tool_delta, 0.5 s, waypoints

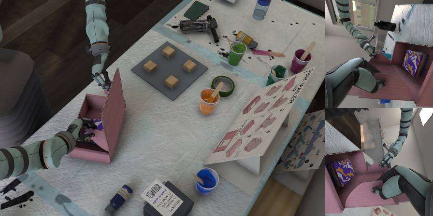R -177 917 530, 57 79 23, 1 -29 96, 0, tips 14 35 103, 17 45 105, 3 44 104. L -145 917 717, 47 78 -41, 30 29 91, 0, tips 13 -33 103, 17 -43 104, 2 -42 103. Base. Camera 1089, 4 82 57, 100 -5 0

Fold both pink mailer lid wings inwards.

R550499507497481493500t500528484i498476485m501495497 L550503505504482509500t499472485i499524485m502507496 B500500500
